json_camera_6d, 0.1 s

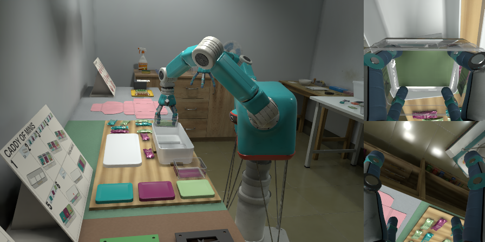R 133 -232 1885, -6 95 30, -12 29 -95, 126, tips 0 -73 123, 72 0 123, 0 72 123, -72 0 123. L -73 -5 1408, -6 95 29, -68 18 -71, 82, tips 0 49 124, 47 0 125, 0 -46 126, -48 0 125. Base. Camera 1323, 5 -95 -30
{"right": {"position": [0.133, -0.232, 1.885], "rotation": [0.991, 0.094, -0.100, -0.123, 0.288, -0.950], "gripper": 0.126, "thumb": [0.000, -0.073, 0.123], "index": [0.072, 0.000, 0.123], "middle": [0.000, 0.072, 0.123], "ring": [-0.072, 0.000, 0.123]}, "left": {"position": [-0.073, -0.005, 1.408], "rotation": [0.730, 0.240, -0.640, -0.681, 0.180, -0.710], "gripper": 0.082, "thumb": [0.000, 0.049, 0.124], "index": [0.047, 0.000, 0.125], "middle": [0.000, -0.046, 0.126], "ring": [-0.048, 0.000, 0.125]}, "base": [0.000, 0.000, 0.000]}

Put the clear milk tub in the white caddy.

{"right": {"position": [0.133, -0.232, 1.884], "rotation": [0.991, 0.093, -0.099, -0.122, 0.288, -0.950], "gripper": 0.126, "thumb": [0.000, -0.073, 0.123], "index": [0.072, 0.000, 0.123], "middle": [0.000, 0.072, 0.123], "ring": [-0.072, 0.000, 0.123]}, "left": {"position": [-0.067, -0.003, 1.424], "rotation": [0.818, 0.211, -0.535, -0.573, 0.211, -0.792], "gripper": 0.126, "thumb": [0.000, 0.083, 0.113], "index": [0.091, 0.000, 0.108], "middle": [0.000, -0.093, 0.107], "ring": [-0.092, 0.000, 0.108]}, "base": [0.000, 0.000, 0.000]}
